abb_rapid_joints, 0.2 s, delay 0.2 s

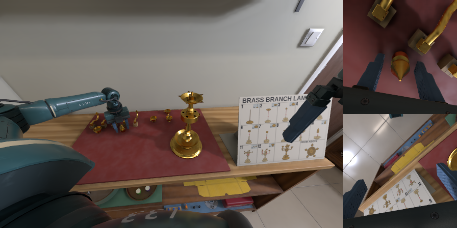R joints 139 43 -100 115 -48 97 -108, 320 -148 343, 0 0 -100, 0 100 0, 110. L joints 60 81 -70 93 -95 81 67, 405 490 35, 0 0 -100, 82 -58 0, 48. Torso joints 347. Base. Head 26 37. Camera 107 38 489, 72 35 -60, 44 -90 0
T_ROB_R: MoveAbsJ [138.7,42.7,-99.9,114.8,-48.0,96.9,-108.5], vmax, fine, tool0;
T_ROB_R: g_MoveTo 110.0;
T_ROB_L: MoveAbsJ [60.0,80.8,-70.2,93.3,-95.4,80.5,66.9], vmax, fine, tool0;
T_ROB_L: g_MoveTo 48.1;
Set_torso [347.2];
Set_base [0.0,0.0,0.0];
Set_head [25.8,37.2];

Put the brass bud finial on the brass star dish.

T_ROB_L: MoveAbsJ [59.4,80.5,-70.5,93.0,-95.7,79.6,66.9], vmax, fine, tool0;
Set_base [-0.1,-0.1,0.0];
